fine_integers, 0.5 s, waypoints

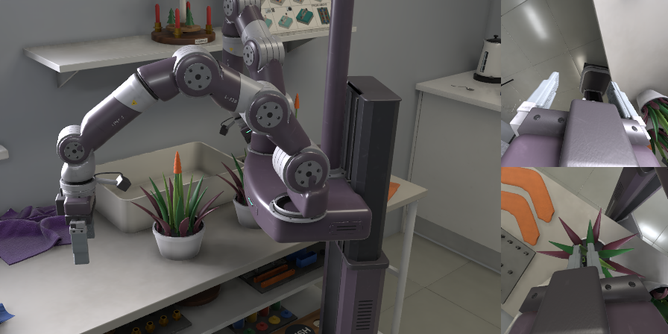R 40 -356 236, -50 13 -86, 25 97 1, 13. L 523 237 284, 0 0 -100, 0 -100 0, 94. Base. Camera 338 1350 922, -13 -91 -39, -99 13 2
3962,-35638,23567,-3278,-25799,-992,1331,52331,23685,28361,-31404,1,19,9400,0,0,0

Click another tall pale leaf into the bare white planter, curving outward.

3976,-35454,21595,-3279,-25872,-1025,0,52356,23679,28341,-31399,1,14,9400,-2,7,1
